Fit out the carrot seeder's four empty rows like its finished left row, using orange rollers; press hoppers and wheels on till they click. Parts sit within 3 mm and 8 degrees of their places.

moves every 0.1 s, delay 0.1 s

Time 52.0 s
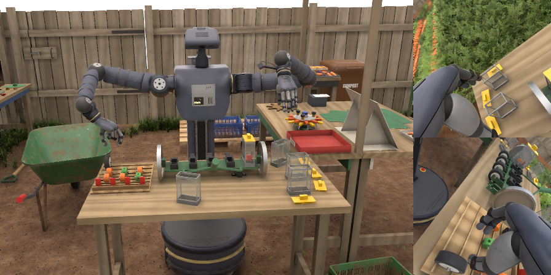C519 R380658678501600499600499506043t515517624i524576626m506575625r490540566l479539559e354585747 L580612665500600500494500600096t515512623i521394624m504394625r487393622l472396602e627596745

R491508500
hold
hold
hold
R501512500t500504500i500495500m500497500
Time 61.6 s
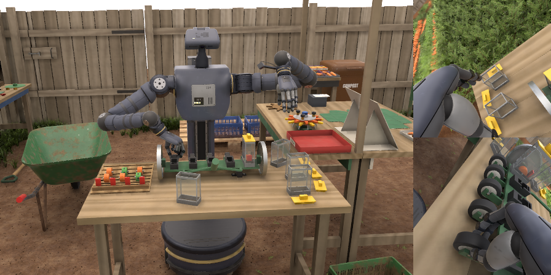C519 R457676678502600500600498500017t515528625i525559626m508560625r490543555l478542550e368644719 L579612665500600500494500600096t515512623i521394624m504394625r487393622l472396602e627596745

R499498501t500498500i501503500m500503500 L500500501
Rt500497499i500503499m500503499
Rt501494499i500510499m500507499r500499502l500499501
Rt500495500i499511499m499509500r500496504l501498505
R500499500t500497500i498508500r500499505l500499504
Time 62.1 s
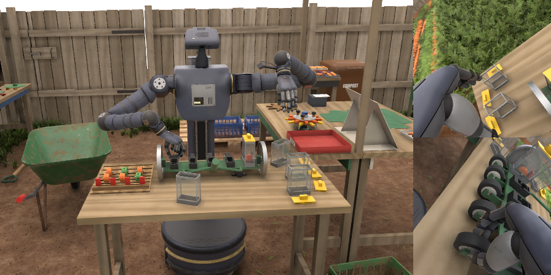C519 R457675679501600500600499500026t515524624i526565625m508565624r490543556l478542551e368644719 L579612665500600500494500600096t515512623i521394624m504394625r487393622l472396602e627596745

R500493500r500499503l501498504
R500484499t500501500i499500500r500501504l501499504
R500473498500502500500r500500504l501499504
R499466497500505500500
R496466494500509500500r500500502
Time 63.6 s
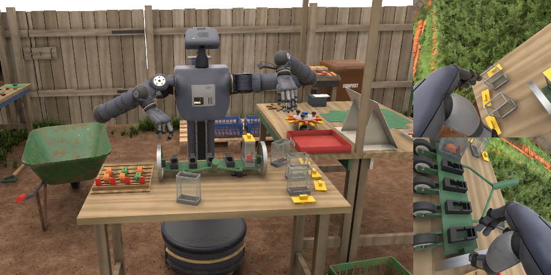C519 R445644658501600500581499441035t515522624i524572625m507572625r490540566l479539560e366631712 L579612665500600500494500600096t515512623i521394624m504394625r487393622l472396602e627596745

R485501474499517500500
R485503474499517501500
R485505474500517501500
R486508475500517500500
R487512477500518500500
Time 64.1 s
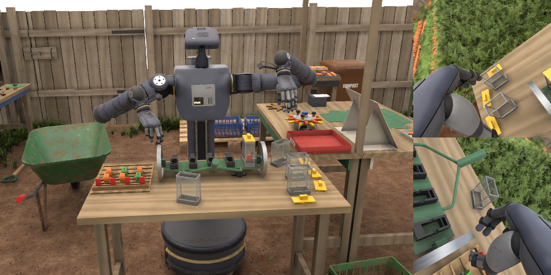C519 R437645645500600500560500420035t515522624i524572625m507572625r490540566l479539560e367631710 L579612665500600500494500600096t515512623i521394624m504394625r487393622l472396602e627596745

R488516478500518500500
R488519479499517500500
R488520480499517501500
R489520480500517501500
R489521481500516500500
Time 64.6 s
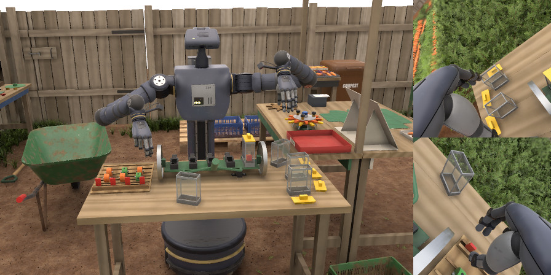C519 R430654633500600500530500405035t515522624i524572625m507572625r490540566l479539560e369635709 L579612665500600500494500600096t515512623i521394624m504394625r487393622l472396602e627596745

R490522483500515500500
R493520488500511500500
R496517493499507500500
R498510497
hold
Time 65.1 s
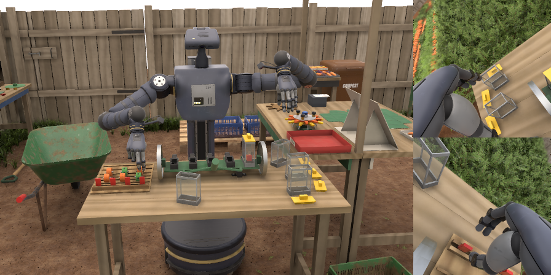C519 R426666625501600500506500400035t515522624i524572625m507572625r490540566l479539560e372640708 L579612665500600500494500600096t515512623i521394624m504394625r487393622l472396602e627596745

R500500500500500501500
hold
hold
R499511501500498500500t500504500i500496500m500496500
R498523501500497500500t500505500
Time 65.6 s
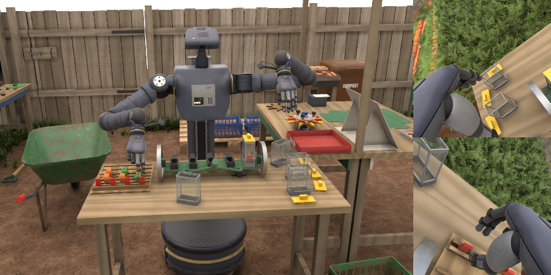C519 R426666625500600500507500400035t515522624i524572625m507572625r490540566l479539560e372640709 L580612665500600500494500600096t515512623i521394624m504394625r487393622l472396602e627596745

R498527501i500496500m500496500
R499523501t500504500i500496500m500496500
R500516501t500504500i500496500m500496500
R500508500t500504500i500496500m500496500
R500503500t500504500i500496500m500496500
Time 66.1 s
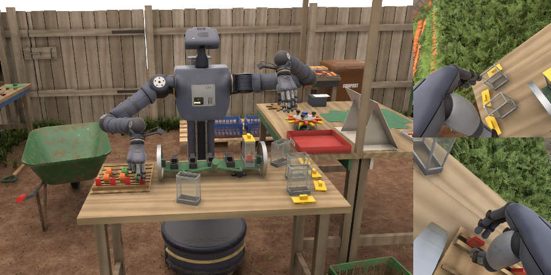C519 R425677626500600500509500400023t515528624i524566625m507566625r490540566l479539560e372643711 L579612665500600500494500600096t515512623i521394624m504394625r487393622l472396602e627596745

Rt500504500i500496500m500496500
Rt500504500i500495500m500496500
Rt500504500i500495500m500495500
Rt500504500i500495500m500495500
Rt500504500i500495500m500495500
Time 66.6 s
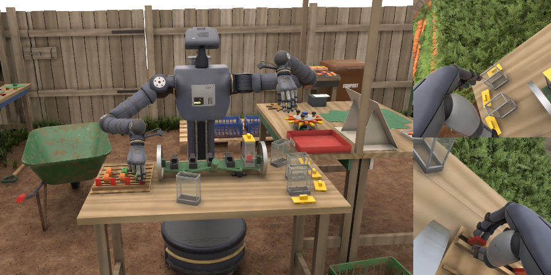C519 R425678626500600500509500400010t515534624i524559625m507559625r490540566l479539560e372644712 L579612665500600500494500600096t515512623i521394624m504394625r487393622l472396602e627596745

Rt500504500i500495500m500495500
Rt499500500i499500500m500495500
Rt500505498i499498499m499499499r500500499
Rt501510497i498496498m499497498r500500497l500501498
Rt501514495i499493498m499495497l501500497
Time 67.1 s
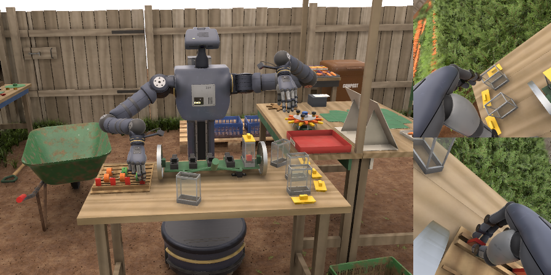C519 R425678625500600500509500400004t515536624i524556626m506555626r490540566l479539559e372644712 L579612665500600500494500600096t515512623i521394624m504394625r487393622l472396602e627596745

Rr500500497l501501497
Rm500494497r500500497l501501497
Ri498493497r500500497e495489498
Rr500500497l500500498e490478496
Rr500500497l500500498e490475496
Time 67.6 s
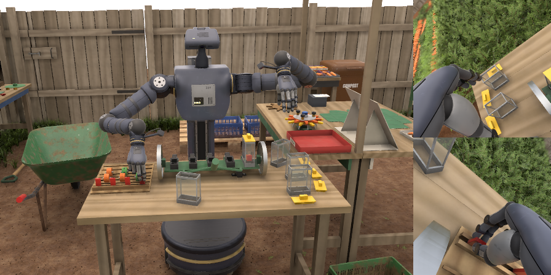C519 R425678625500600500509500400002t515538624i524555626m507555625r490540561l479540555e371642711 L579612665500600500494500600096t515512623i521394624m504394625r487393622l472396602e627596745

Re492477496
Rr500501497l500501498e493478496
Re494480496
Re495480496
Rr499501499l500501499e496480496
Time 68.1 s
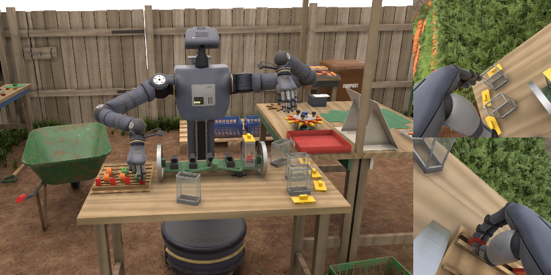C519 R425678626500600500509500400002t515538624i523555625m507555625r490541557l479541552e367629709 L579612665500600500494500600096t515512623i521394624m504394625r487393622l472396602e627596745

Re497481496
Re497480496
Re498482496
hold
hold
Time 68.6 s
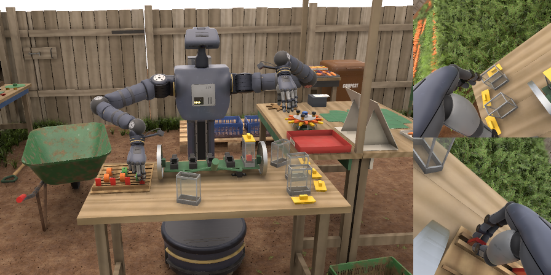C519 R425678626500600500509500400002t515538624i523555625m507555625r490542556l478542551e365619706 L579612665500600500494500600096t515512623i521394624m504394625r487393622l472396602e627596745

hold
R500493500
R501483500
R502470501
R505460502
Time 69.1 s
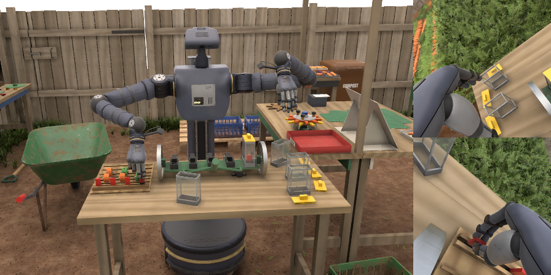C519 R425675625500600500509500400002t515538624i523555625m507555625r490542556l478542551e365618706 L579612665500600500494500600096t515512623i521394624m504394625r487393622l472396602e627596745

R512456503
R519456505
R526459507e510487484
R531463508
R536471510
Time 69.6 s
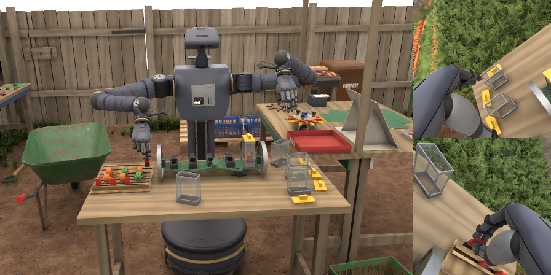C519 R433652628500600500509500400002t515538624i523555625m507555625r490542556l478542551e367612702 L579612665501600500494500600096t515512623i521394624m504394625r487393622l472396602e627596745

R541479512
R545488512
R547497512500501500500e529498472
R548504513e531499473
R548506513e534502474
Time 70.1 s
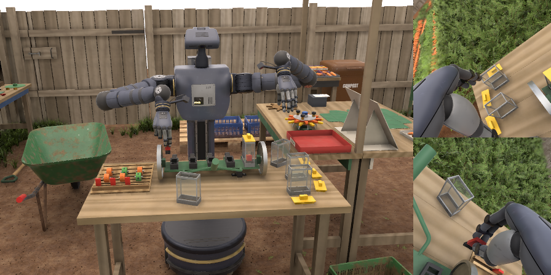C519 R456643634500600500508500400002t515538624i523555625m507555625r490542556l478542551e380609688 L579612665501600500494500600096t515512623i521394624m504394625r487393622l472396602e627596745

R548507514e538502475
R548508514
R548508513
R548508513
R548507513500501499500i499494498m499493497r500501499
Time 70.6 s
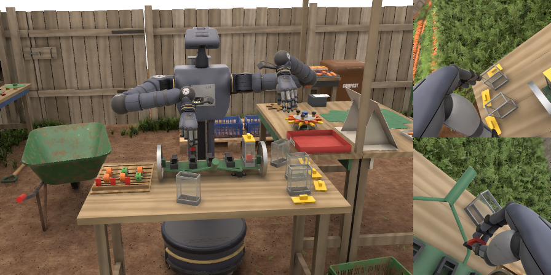C519 R483647641499600500508500400002t515538624i523555625m507555625r490542556l478542551e401610675 L579612665501600500494500600096t515512623i521394624m504394625r487393622l472396602e627596745

R548507513e547500487
R548507514
R547507514500500500500
R544510513
R538513510
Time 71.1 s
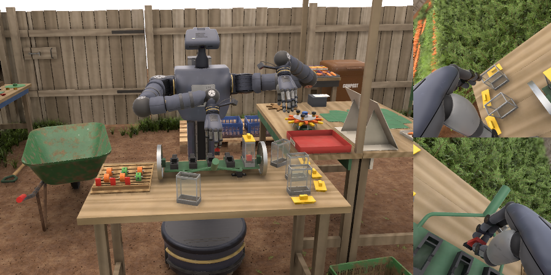C519 R509651648500600500507500400002t515538624i524555625m506555625r490543556l478542551e427612668 L580612665500600500494500600096t515512623i521394624m504394625r487393622l472396602e627597745

R526516507
R514516504
R505510502
Rt500511497
hold
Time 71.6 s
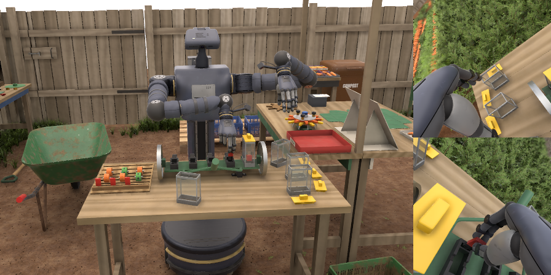C519 R522658651500600500507500400002t515538624i524555625m506555625r490543556l478542551e439616668 L580612665500600500494500600096t515512623i521394624m504394625r487393622l472396602e627597745

R500500500
hold
R500500500500499501500
R500501500500497501500
R500502499
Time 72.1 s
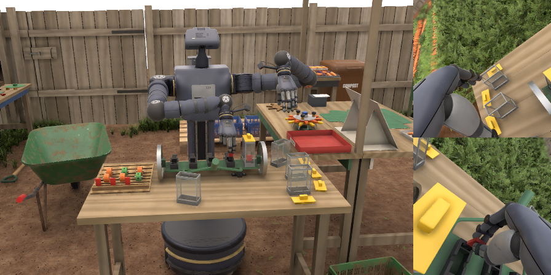C519 R522658651499600500507500400002t515537624i524555625m506555625r490543556l478542551e439616668 L580612665500600500494500600096t515512623i521394624m504394625r487393622l472396602e627597745

R500503500
R500504500
R500505500
R499505500e500498500
R499505500
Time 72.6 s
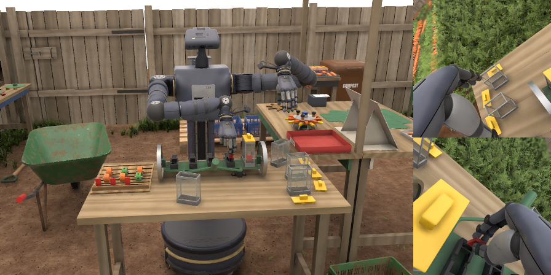C519 R522660651499600500509500400002t515537624i524555625m506555625r490543556l478542551e439617669 L580612665500600500494500600096t515512623i521394624m504394625r487393622l472396602e627597745

R500505500
R500506500
R500505500
R500505500
R500505500
